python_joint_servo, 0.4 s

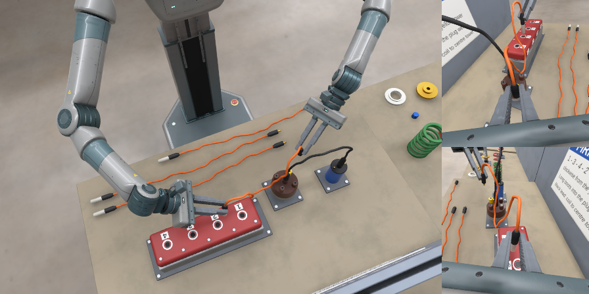R joints 54 34 -53 71 -81 63 -60, 750 -144 239, 19 74 -64, 97 -23 1, 17. L joints 63 55 -87 101 -89 27 -27, 652 179 214, 38 -67 -64, -88 -48 -2, 17. Torso joints 889. Base. Camera 1050 -188 1260, -43 10 -90, 35 93 -7
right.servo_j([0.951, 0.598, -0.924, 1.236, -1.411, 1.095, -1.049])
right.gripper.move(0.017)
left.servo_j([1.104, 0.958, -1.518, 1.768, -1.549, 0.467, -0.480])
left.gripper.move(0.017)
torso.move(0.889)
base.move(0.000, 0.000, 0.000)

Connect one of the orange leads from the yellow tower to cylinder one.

right.servo_j([0.918, 0.509, -0.901, 1.165, -1.387, 1.018, -1.095])
right.gripper.move(0.000)
left.servo_j([1.048, 0.858, -1.499, 1.684, -1.550, 0.361, -0.488])
left.gripper.move(0.000)
